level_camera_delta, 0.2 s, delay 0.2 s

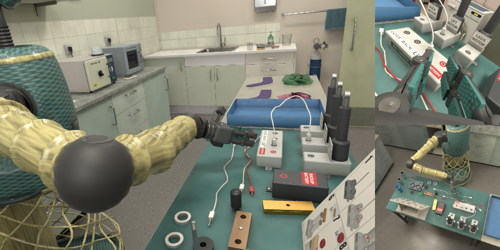R 178 404 863, 89 38 27, 29 -1 -96, 25. Camera 519, -3 36 93, 100 9 0

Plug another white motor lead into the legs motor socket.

R462488458489479527513
